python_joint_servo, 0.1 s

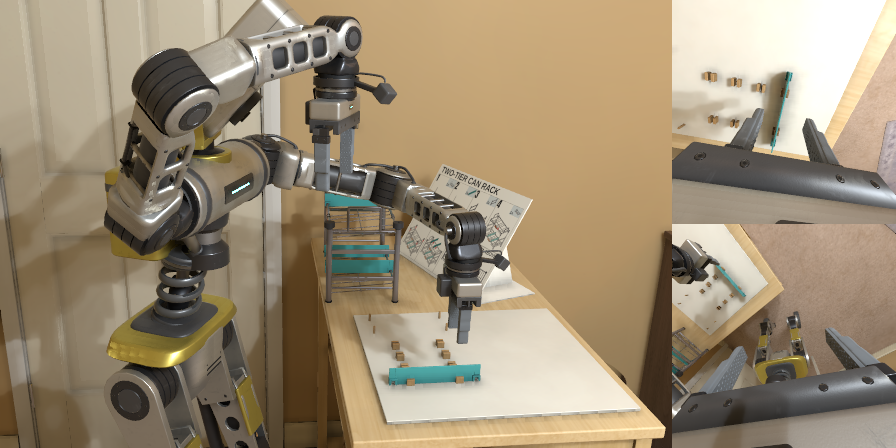R joints 147 30 -105 99 -40 98 -114, 327 -102 476, 0 0 -100, 0 -100 0, 110. L joints 75 28 -80 80 -103 90 75, 508 134 124, 0 0 -100, 41 -91 0, 55. Torso joints 454. Base. Camera 656 -1126 742, -29 91 -31, 95 31 1
right.servo_j([2.561, 0.528, -1.830, 1.733, -0.701, 1.716, -1.985])
right.gripper.move(0.110)
left.servo_j([1.303, 0.493, -1.404, 1.402, -1.806, 1.570, 1.309])
left.gripper.move(0.055)
torso.move(0.454)
base.move(0.000, 0.000, 0.000)

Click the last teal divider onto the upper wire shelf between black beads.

left.servo_j([1.222, 0.509, -1.442, 1.491, -1.868, 1.504, 1.399])
left.gripper.move(0.027)
